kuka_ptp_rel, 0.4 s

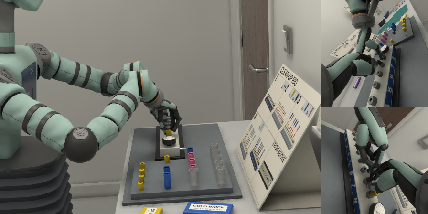R joints 59 39 -38 105 78 -89 47, 540 -65 78, 5 5 -100, 77 64 7, 17, tips 12 25 104, 19 55 105, 5 53 105. L joints 60 36 -45 108 68 -70 41, 517 -14 85, 17 -21 -96, -61 74 -27, 0, tips 28 -64 81, 22 -68 106, 5 -34 53. Torso joints 237. Base. Camera 549 -1659 576, -2 97 -26, 100 0 -7

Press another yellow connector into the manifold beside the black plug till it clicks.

R: PTP_REL {A1 1.31, A2 1.73, A3 0.81, A4 1.06, A5 2.92, A6 -1.50, A7 0.97}
R: GRIP(34.0)
R: SET_thumb({thumb_x 0.5, thumb_y -2.9, thumb_z 0.0})
R: SET_index({index_x 0.7, index_y 2.4, index_z 0.0})
R: SET_middle({middle_x 0.0, middle_y 3.2, middle_z 0.0})
L: PTP_REL {A1 -2.27, A2 5.55, A3 1.90, A4 5.26, A5 2.84, A6 -0.02, A7 -0.14}
L: SET_index({index_x 2.5, index_y -28.5, index_z -3.0})
